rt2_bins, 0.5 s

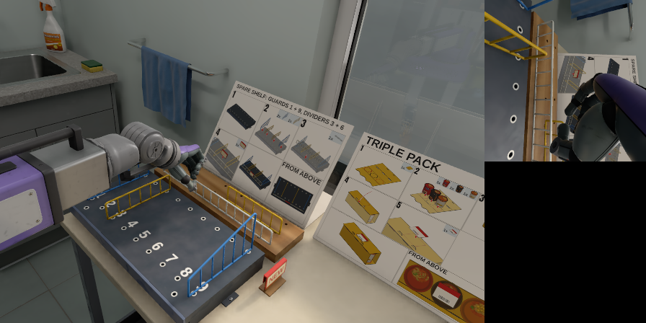R 714 236 966, 48 -29 -83, 52 85 1, 1, tips 18 34 104, 19 62 104, 6 36 87, -9 31 79, -18 32 70. Base. Camera 376 -385 1474, 51 68 -53, 82 -56 8

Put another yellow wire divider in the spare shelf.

0 164 101 123 128 127 58 255 128 128 128 128 128 128 128 128 128 128 128 128 128 128 128 128 128 128
